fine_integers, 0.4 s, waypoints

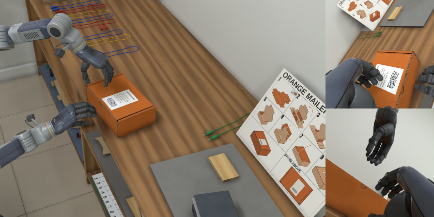R 571 111 865, 87 26 -42, 41 12 91, 45, tips 14 16 124, 22 77 126, 4 75 125, -13 75 122, -28 77 109. L 611 180 963, 2 0 -100, -94 35 -2, 51, tips 15 -14 124, 21 -80 126, 4 -80 126, -12 -80 122, -28 -83 109. Base. Camera 542 -1084 1925, 19 73 -65, 98 -21 4
57090,11147,86508,13258,17733,11289,4515,1383,1595,12445,2231,7719,12646,414,7502,12514,-1272,7511,12164,-2812,7734,10940,61137,18003,96252,-17793,25682,-280,5144,1477,-1365,12420,2085,-8045,12559,422,-7974,12574,-1245,-8042,12171,-2782,-8296,10940,0,0,0

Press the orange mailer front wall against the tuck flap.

57109,4071,91429,13251,17720,11313,4870,1472,1414,12444,2131,7819,12546,414,7802,12514,-1274,7782,12156,-2784,8038,10918,56443,23024,99741,-20253,22628,-1571,5173,1487,-1321,12420,2081,-8063,12555,426,-7992,12570,-1241,-8051,12170,-2782,-8331,10943,10,1,0
